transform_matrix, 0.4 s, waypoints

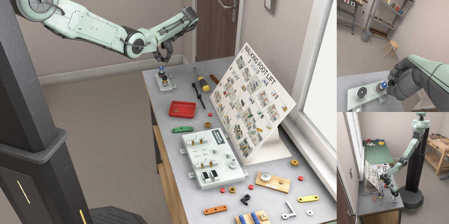R 693 -89 119, 0 3 -100, 19 98 3, 16, tips 20 39 148, 31 73 149, 8 74 149, -13 51 67. Base. Camera -578 -664 965, 70 31 -65, 37 -93 -5
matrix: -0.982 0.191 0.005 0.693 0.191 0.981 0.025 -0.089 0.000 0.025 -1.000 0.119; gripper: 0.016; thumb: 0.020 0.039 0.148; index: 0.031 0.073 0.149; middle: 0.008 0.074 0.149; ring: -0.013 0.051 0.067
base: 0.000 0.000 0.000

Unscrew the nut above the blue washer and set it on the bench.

matrix: -0.755 0.656 0.015 0.699 0.656 0.754 0.021 -0.109 0.002 0.026 -1.000 0.116; gripper: 0.001; thumb: 0.020 0.050 0.145; index: 0.030 0.069 0.148; middle: 0.008 0.070 0.147
